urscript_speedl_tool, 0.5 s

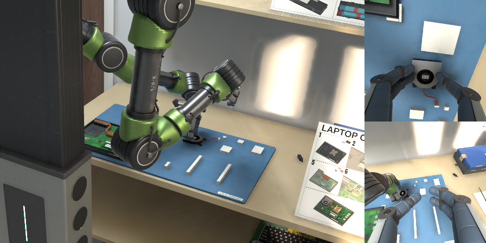R 194 733 1546, 37 68 63, 88 -3 -48, 15, tips 0 -17 146, 12 16 146, -12 15 147. L 107 968 1715, 0 100 -1, 37 1 93, 41, tips 0 29 146, 12 -29 147, -12 -29 147. Base. Camera 1854, 3 47 88, 100 -7 0

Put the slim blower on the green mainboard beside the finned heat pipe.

speedl(in_tool([0.000, 0.000, 0.001, 0.00, 0.00, 0.00]), a=5) # right
rq_move(224) # right
set_thumb([0.000, 0.000, 0.000]) # right
set_index([0.000, 0.000, 0.000]) # right
set_middle([0.000, 0.000, 0.000]) # right
speedl(in_tool([0.002, -0.001, -0.074, -0.01, -0.02, -0.02]), a=5) # left
rq_move(202) # left
set_thumb([0.000, -0.014, -0.005]) # left
set_index([0.000, 0.014, -0.002]) # left
set_middle([0.000, 0.002, -0.003]) # left
set_base([0.000, 0.000, 0.000])
